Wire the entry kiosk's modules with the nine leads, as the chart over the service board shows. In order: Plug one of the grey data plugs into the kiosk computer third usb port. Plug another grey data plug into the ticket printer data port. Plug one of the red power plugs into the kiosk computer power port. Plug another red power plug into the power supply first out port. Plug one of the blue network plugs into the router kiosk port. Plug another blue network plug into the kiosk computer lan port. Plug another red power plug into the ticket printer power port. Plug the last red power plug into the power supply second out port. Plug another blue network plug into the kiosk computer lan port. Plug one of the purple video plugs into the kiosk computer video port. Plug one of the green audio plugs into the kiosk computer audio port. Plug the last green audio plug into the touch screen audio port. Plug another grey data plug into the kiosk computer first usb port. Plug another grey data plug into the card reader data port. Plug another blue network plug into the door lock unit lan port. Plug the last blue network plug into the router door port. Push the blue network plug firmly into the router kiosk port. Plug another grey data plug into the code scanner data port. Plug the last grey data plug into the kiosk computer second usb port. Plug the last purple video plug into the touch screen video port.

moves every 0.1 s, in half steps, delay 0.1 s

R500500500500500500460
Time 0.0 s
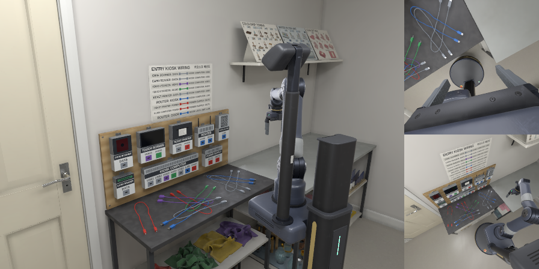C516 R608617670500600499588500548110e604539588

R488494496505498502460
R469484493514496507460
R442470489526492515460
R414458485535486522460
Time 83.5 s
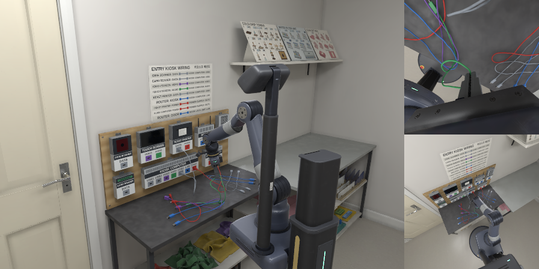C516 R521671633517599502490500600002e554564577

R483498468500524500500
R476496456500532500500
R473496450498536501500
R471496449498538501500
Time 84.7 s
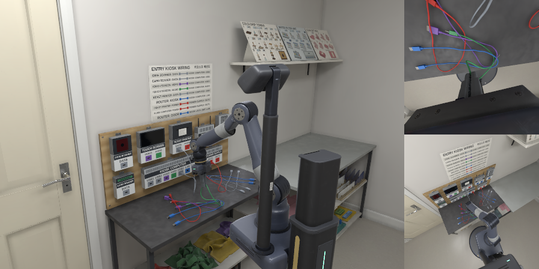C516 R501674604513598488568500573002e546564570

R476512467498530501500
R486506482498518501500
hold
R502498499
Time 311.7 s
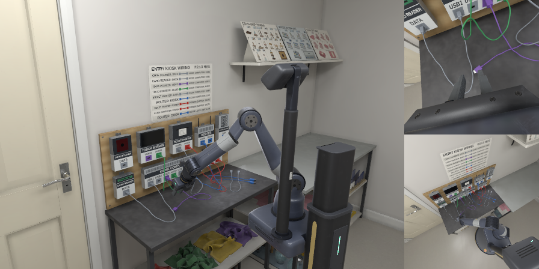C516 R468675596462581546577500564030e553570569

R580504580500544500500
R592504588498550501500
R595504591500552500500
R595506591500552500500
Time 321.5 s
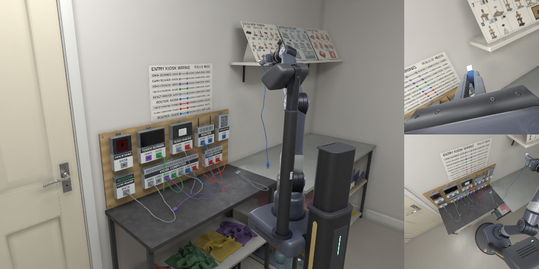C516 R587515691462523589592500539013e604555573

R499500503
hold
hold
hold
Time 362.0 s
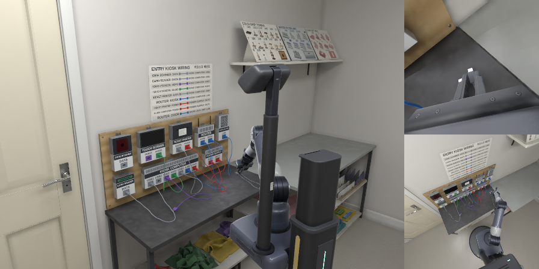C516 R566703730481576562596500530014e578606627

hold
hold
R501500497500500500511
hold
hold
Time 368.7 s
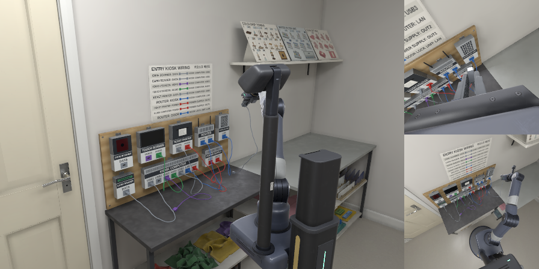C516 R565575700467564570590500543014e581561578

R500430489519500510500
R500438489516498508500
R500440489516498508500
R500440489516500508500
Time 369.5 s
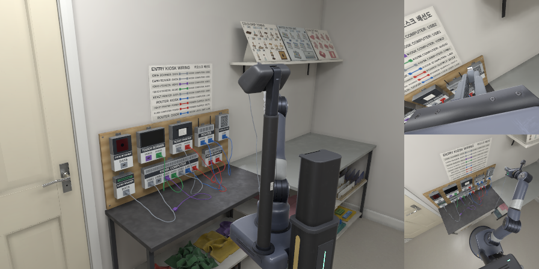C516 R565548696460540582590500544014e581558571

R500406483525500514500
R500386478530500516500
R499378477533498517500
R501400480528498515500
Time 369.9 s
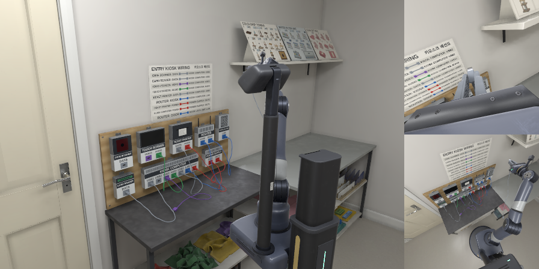C516 R564524692456517588590500544014e582558568

R501430487519500510500
R501462493510500504500
hold
R500500500
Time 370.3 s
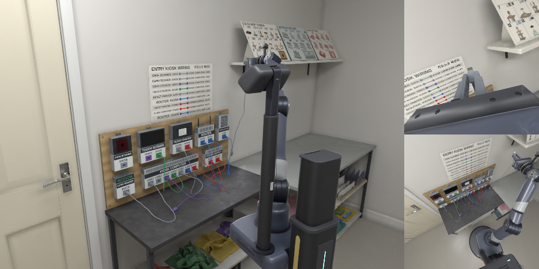C516 R565515691455507589589500545014e582558569

hold
hold
hold
hold
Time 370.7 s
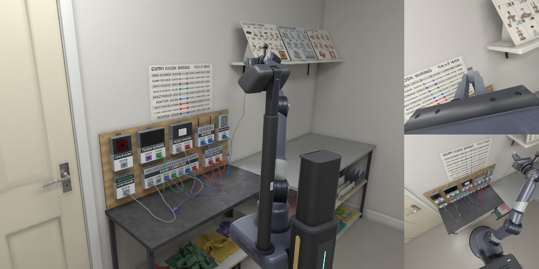C516 R564515691455507589589500545014e582558569

hold
R500500500
hold
hold
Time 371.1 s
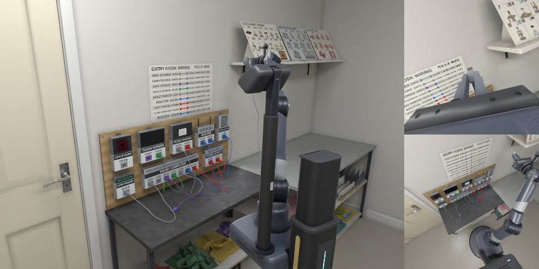C516 R564515691456507589589500545014e582558569

R502500499
hold
hold
hold
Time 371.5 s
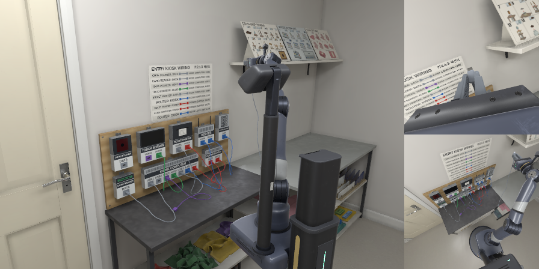C516 R564515691455507589589500545014e582558569

hold
hold
hold
hold
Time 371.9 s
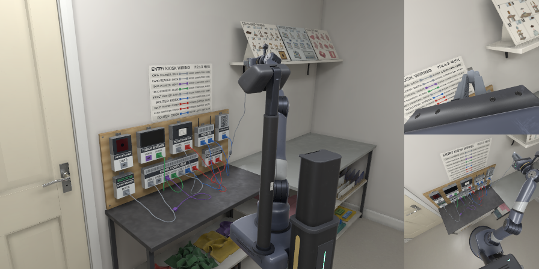C516 R564515691455507589589500545014e582558569

hold
hold
hold
hold
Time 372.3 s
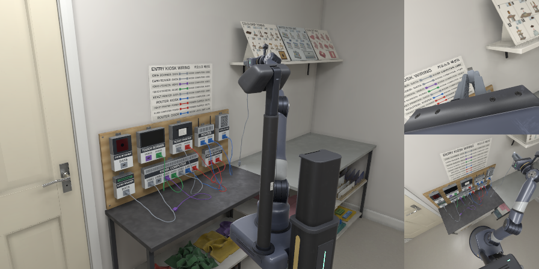C516 R564515691455507589589500545014e582558569

hold
hold
hold
hold
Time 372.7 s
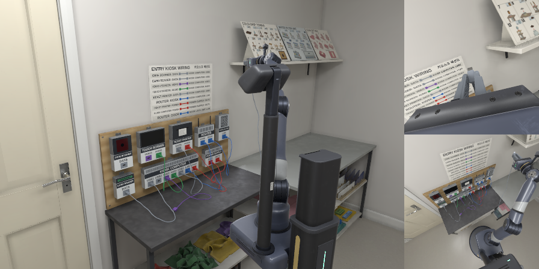C516 R564515691455507589589500545014e582558569

hold
hold
hold
hold
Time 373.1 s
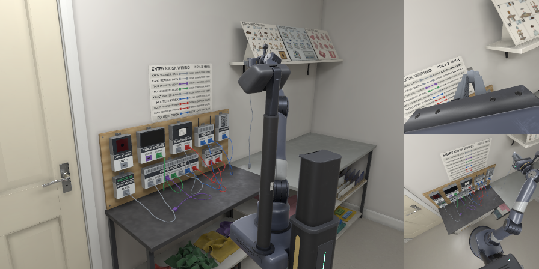C516 R564515691455507589589500545014e582558569

hold
hold
hold
hold
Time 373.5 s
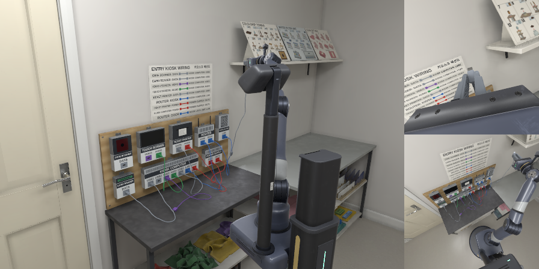C516 R564515691455507589589500545014e582558569

hold
hold
hold
hold
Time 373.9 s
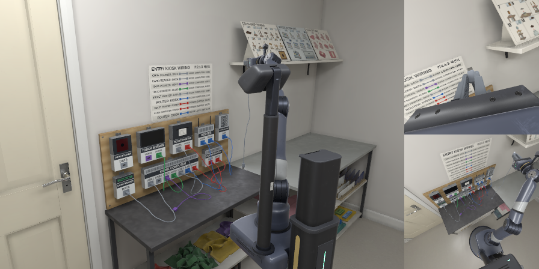C516 R564515691455507589589500545014e582558569

hold
hold
hold
hold
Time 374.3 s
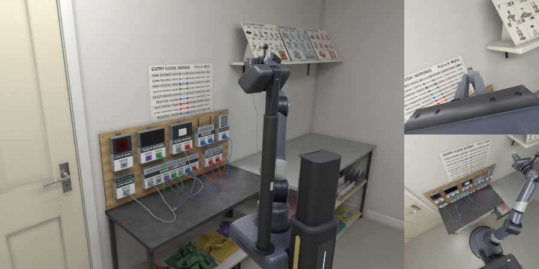C516 R564515691455507589589500545014e582558569

hold
hold
hold
hold
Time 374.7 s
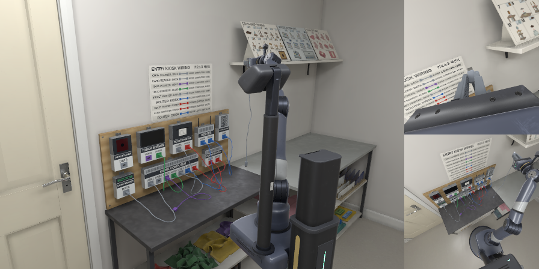C516 R564515691455507589589500545014e582558569

hold
hold
hold
hold
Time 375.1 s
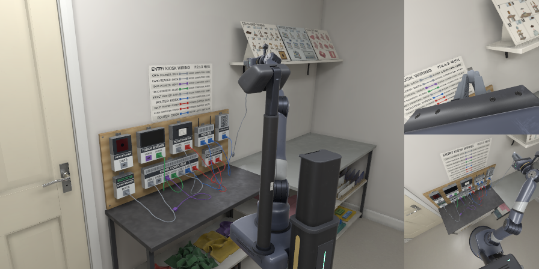C516 R564515691455507589589500545014e582558569

hold
hold
hold
hold
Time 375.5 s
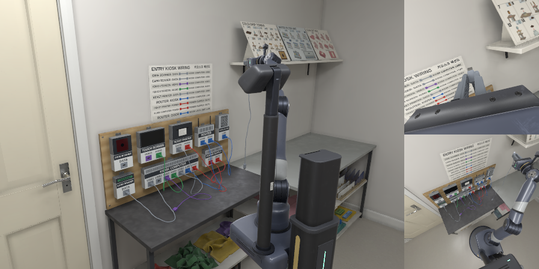C516 R564515691455507589589500545014e582558569

hold
hold
hold
hold
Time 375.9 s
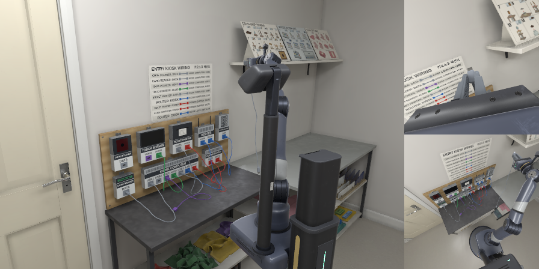C516 R564515691455507589589500545014e582558569

hold
hold
hold
hold
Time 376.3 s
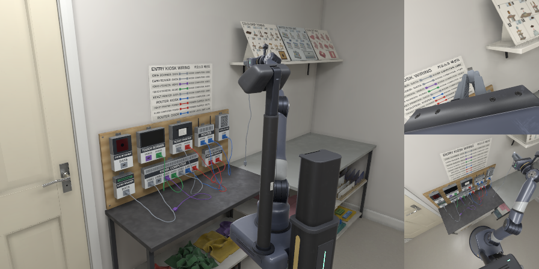C516 R564515691455507589589500545014e582558569

hold
hold
hold
hold
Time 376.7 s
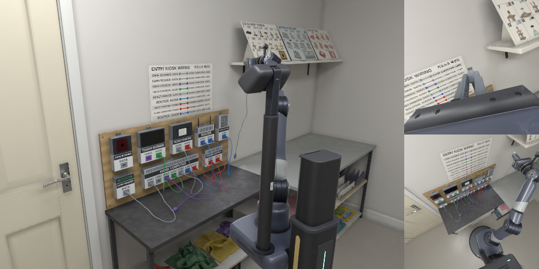C516 R564515691455507589589500545014e582558569

hold
hold
hold
hold
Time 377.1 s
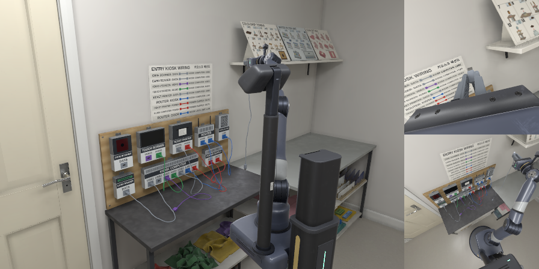C516 R564515691455507589589500545014e582558569

hold
hold
hold
hold
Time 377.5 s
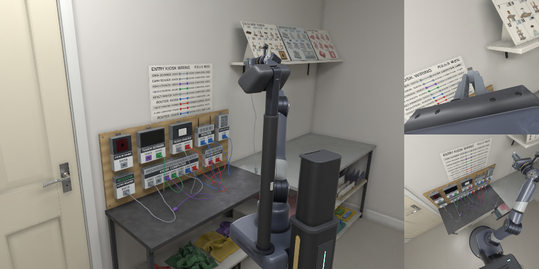C516 R564515691455507589589500545014e582558569

hold
hold
hold
R497524497497496497500
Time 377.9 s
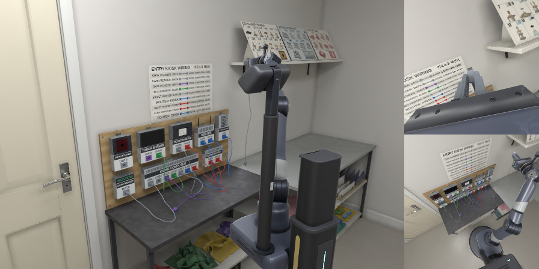C516 R564515691455507589589500545014e582558569

R492550497490494496500
R490576497484490492500
R488592496480486489500
R489578494485488491500
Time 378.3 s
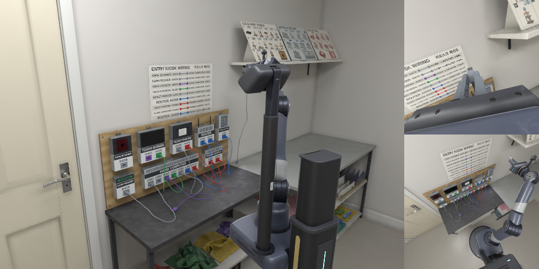C516 R562531690450519584586500551014e582557566

R491552489491490495500
R494532490
R497522493497494499500
R496516491500494500500
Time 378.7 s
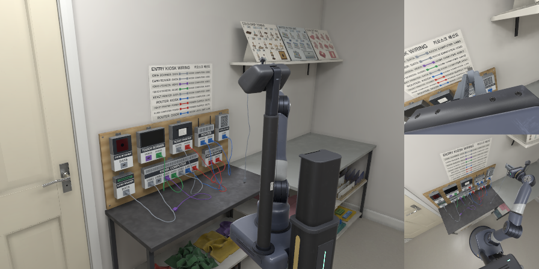C516 R561539689446524581583500556014e582557563

R499514492500496500500
R498514490500496500500
R497516493500496500500
R497516493500496500500
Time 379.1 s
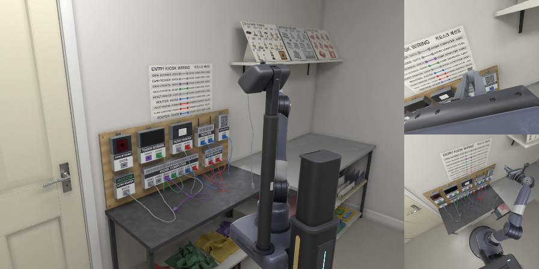C516 R560543687443523579581500558014e581556561

R496516491500494500500
R495514489500494500500
R495512487500494500500
R494510485500492500500
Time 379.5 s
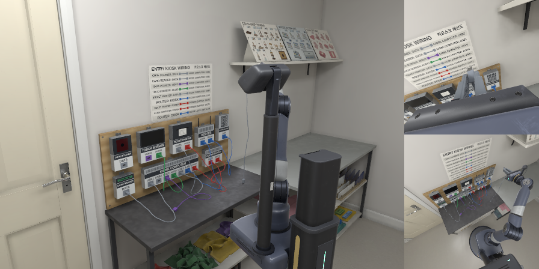C516 R559546685440523576579500562014e581556560

R494510485500492500500
R492508486500492500500
R490504485500490500500
R491504484499490498500
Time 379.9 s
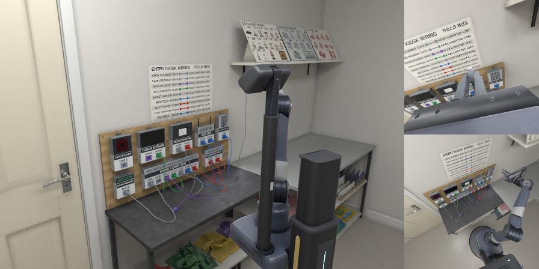C516 R557548682435523572574500567014e581556559

R491502484500492500500
R491500484500492500500
R491500482500490500500
R486500476500486500500
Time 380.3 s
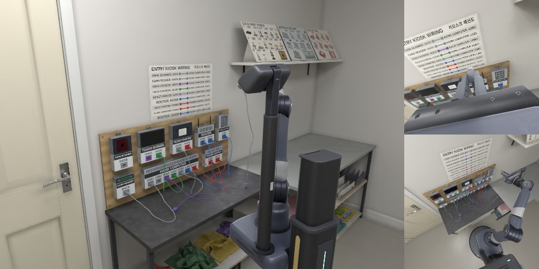C516 R555548678430524568570500572014e581556558

R479500463500482500500
R466502443500470500500
R453504422500458500500
R447506412500452500500
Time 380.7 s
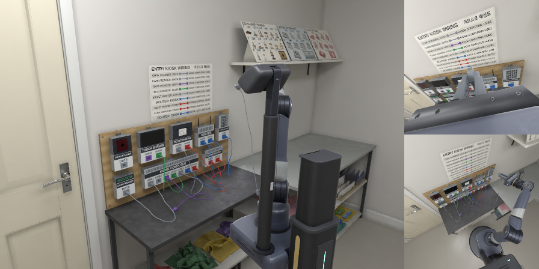C516 R547549667418523552553500585014e581555555

R443504409499450498500
R440504410499448498500
R436504412500448500500
R432504413500448500500
